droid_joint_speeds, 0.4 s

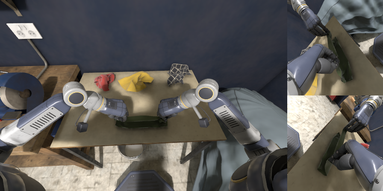R joints 62 52 -76 116 80 -85 -47, 375 -121 907, 13 0 -99, 0 100 0, 0, tips 14 45 123, 25 44 124, 4 51 127, -13 47 122, -27 49 109. L joints 58 66 -86 115 86 -69 -39, 380 91 912, 14 0 -99, -1 100 0, 0, tips 15 -48 122, 22 -57 126, 4 -49 124, -13 -49 122, -27 -50 109. Torso joints 544. Base. Head -3 50. Camera 110 -4 1401, 64 -3 -77, -5 -100 0

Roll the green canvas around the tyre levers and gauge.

[0.47, -0.28, -0.41, 0.35, -0.37, 0.10, -0.17, 1.00, 0.000, 0.000, 0.000, 0.000, 0.000, 0.000, 0.000, 0.000, 0.000, 0.000, 0.000, 0.000, 0.000, 0.000, 0.000, 0.33, -0.16, -0.36, 0.36, -0.45, 0.22, 0.01, 1.00, 0.000, 0.000, 0.000, 0.000, 0.000, 0.000, 0.000, 0.000, 0.000, 0.000, 0.000, 0.000, 0.000, 0.000, 0.000, 0.002, 0.000, 0.000, 0.000, 0.00, 0.00]
